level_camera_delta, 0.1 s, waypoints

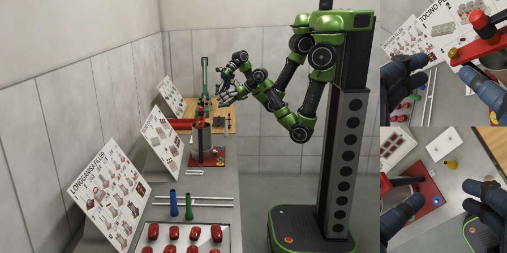R 147 464 1750, -40 92 -1, 55 24 80, 39, tips 0 -28 145, 12 28 146, -12 28 147. L 133 451 1498, -89 33 -32, 4 74 67, 32, tips 0 25 146, 12 -24 147, -12 -24 147. Base. Camera 1567, -2 36 93, 100 5 0

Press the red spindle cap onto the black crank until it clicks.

R537521567498510508501t500500500i500500500m500500500 L485494519460539509499t500499499i500500500m500500500 B500500499
